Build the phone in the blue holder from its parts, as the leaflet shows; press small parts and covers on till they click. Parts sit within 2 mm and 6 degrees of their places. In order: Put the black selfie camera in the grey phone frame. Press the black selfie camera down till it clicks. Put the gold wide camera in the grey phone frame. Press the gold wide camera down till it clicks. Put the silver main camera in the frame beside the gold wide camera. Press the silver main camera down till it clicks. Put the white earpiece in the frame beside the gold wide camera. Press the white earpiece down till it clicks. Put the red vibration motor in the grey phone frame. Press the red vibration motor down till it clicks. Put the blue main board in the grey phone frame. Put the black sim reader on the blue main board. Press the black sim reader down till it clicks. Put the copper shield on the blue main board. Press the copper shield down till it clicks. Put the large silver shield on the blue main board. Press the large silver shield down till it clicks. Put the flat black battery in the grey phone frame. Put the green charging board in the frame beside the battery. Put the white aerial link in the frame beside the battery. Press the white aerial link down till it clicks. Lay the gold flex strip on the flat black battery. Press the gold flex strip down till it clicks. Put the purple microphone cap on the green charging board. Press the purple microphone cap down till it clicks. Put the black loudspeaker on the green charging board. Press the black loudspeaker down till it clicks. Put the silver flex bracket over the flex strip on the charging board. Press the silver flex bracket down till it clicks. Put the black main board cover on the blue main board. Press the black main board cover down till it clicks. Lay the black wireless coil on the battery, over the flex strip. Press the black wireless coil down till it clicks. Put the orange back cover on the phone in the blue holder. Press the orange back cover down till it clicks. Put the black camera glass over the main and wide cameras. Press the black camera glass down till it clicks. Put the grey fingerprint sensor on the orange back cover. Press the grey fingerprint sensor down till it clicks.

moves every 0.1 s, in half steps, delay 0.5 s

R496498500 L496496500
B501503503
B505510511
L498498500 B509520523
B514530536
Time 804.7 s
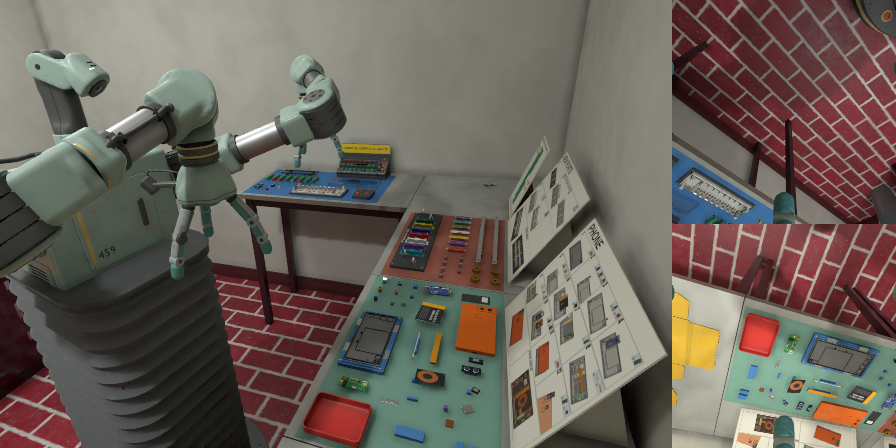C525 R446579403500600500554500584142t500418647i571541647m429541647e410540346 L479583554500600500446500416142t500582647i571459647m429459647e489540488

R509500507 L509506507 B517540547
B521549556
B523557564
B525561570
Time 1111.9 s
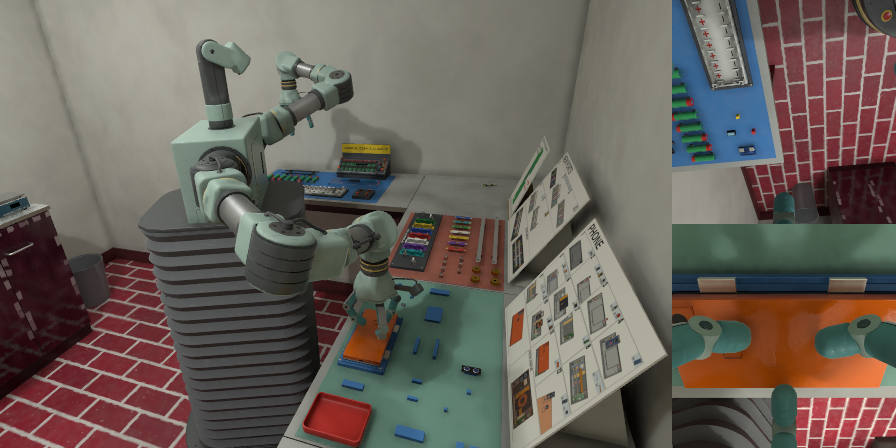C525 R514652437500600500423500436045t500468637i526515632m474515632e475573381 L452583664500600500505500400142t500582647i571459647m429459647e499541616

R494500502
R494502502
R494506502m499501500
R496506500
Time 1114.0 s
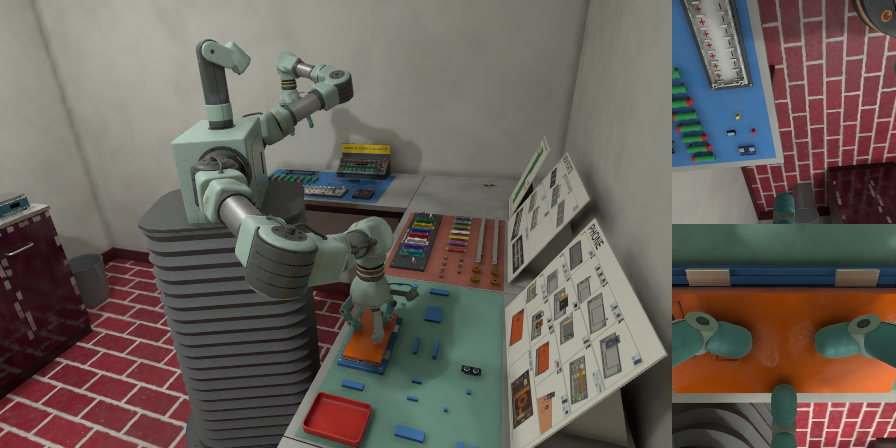C525 R512655438500600500423500436044t500470632i526515633m474515633e475575382 L452583664500600500505500400142t500582647i571459647m429459647e499541616

R498520498t500504499i493496498m507496498
hold
R496518496i497498500m503498500
R494514496t500501502i501500502m499500502
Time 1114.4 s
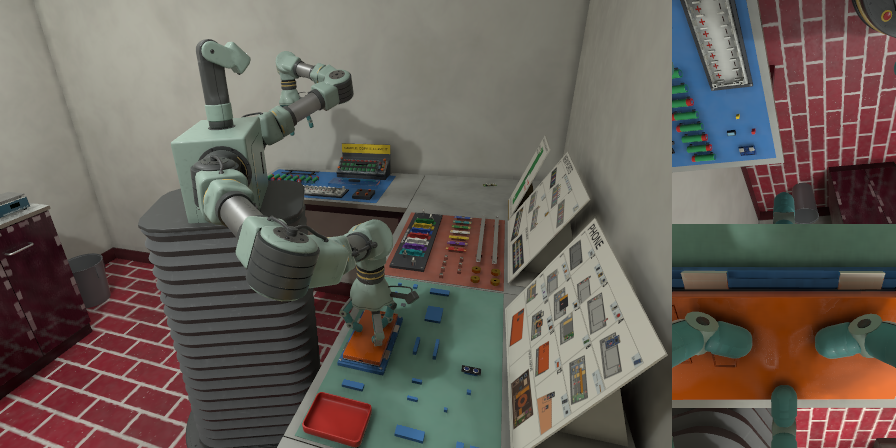C525 R512657438500600500423500436044t500470632i526515632m474515632e476576382 L452583664500600500505500400142t500582647i571459647m429459647e499541616

R494506494t500500502i503501502m498501502
R492498495m497501502
R494490494t500499502i504502502m496501502
R494482496i504502502m496501502
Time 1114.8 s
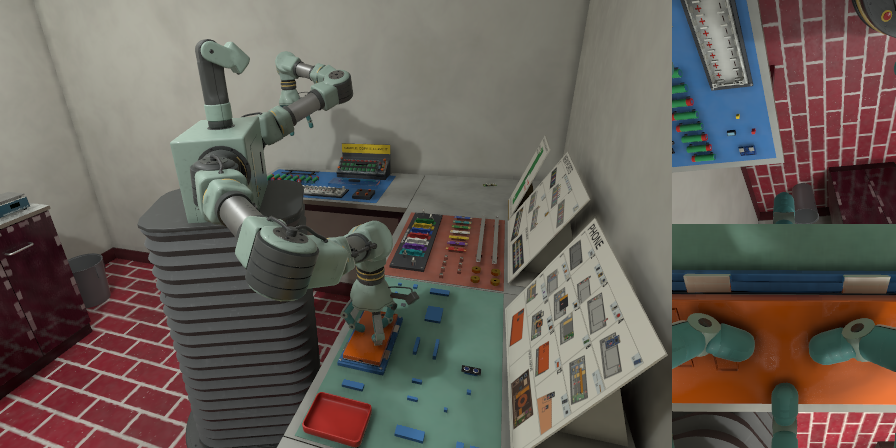C525 R512658438501600500423501436036t500472630i521512629m479513629e476576382 L452583664500600500505500400142t500582647i571459647m429459647e499541616

R496474498m498501502
R496468500t500498501i503501502m498501502e502480500
R498468500i502501501m498501501
R498470500
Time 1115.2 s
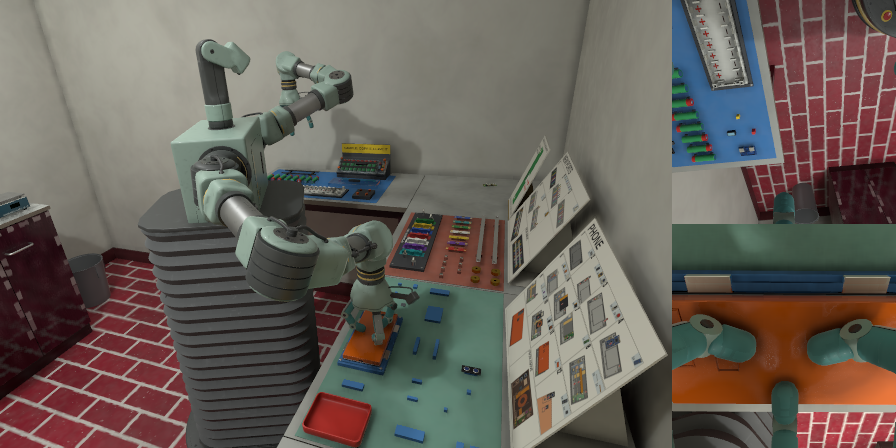C525 R512657438501600500423501436036t500472631i521513630m478513630e476576382 L452583664500600500505500400142t500582647i571459647m429459647e499541616

R498478500
hold
hold
hold
